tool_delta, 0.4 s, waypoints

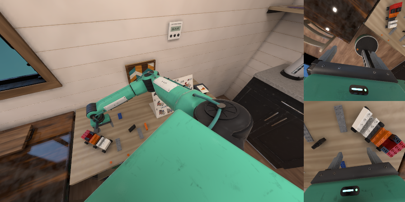R -327 674 337, 0 100 1, -91 0 -41, 79. L -500 298 -112, 0 100 0, 70 0 72, 110. Base. Head -46 49. Camera 798, 0 75 66, 100 0 0

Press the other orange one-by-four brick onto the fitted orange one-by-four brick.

R516417507500501559504 L500501500500500500500 B500500500
